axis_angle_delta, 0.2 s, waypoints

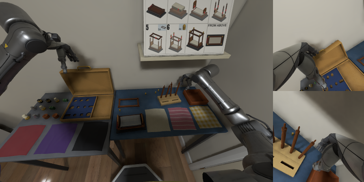R 675 -434 119, 0 0 -100, 99 13 0, 50, tips 13 17 134, 25 84 136, 7 84 135, -11 43 71. L 619 319 372, 0 0 -100, -100 0 0, 104, tips 9 10 133, 25 -112 135, 7 -113 135, -11 -113 131. Base. Head -4 45. Camera 137 -6 631, 70 -5 -71, -7 -100 0

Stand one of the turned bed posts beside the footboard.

right position: 0.0 0.3 0.0; gripper: 5.0; thumb: 0.0 0.0 0.0; index: 0.0 0.0 0.0; middle: 0.0 0.0 0.0; ring: 0.0 0.0 -0.1
left position: 0.0 0.0 0.0; rotation: -0.55 0.83 -0.08 0.1
base: 0.0 0.0 0.0
